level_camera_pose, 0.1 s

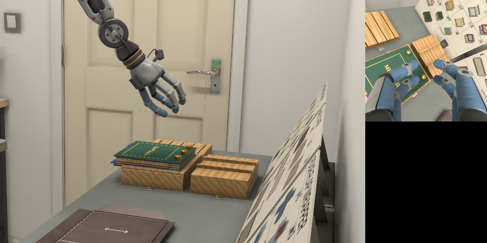R -18 271 1480, 63 77 13, 62 -39 -68, 30, tips 18 -23 146, 18 23 147, -18 23 146, -18 -23 146. Camera 1304, 1 21 98, 100 -4 0
R495568620563577513562461432030t500500500i500500500m500500500r500500500

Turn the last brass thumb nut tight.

R493562619573566516556455430029i500500499
